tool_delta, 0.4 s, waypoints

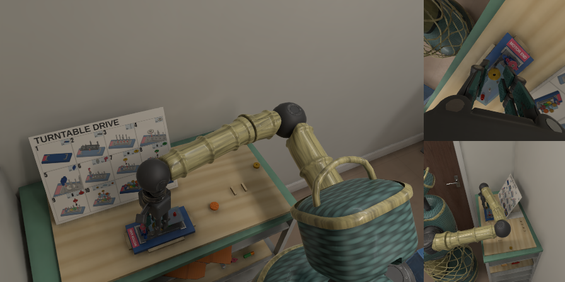R -94 950 571, 0 100 0, -76 0 65, 31. Camera 1059, 6 71 70, 100 -8 0

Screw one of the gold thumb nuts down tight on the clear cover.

R501500501500500403500
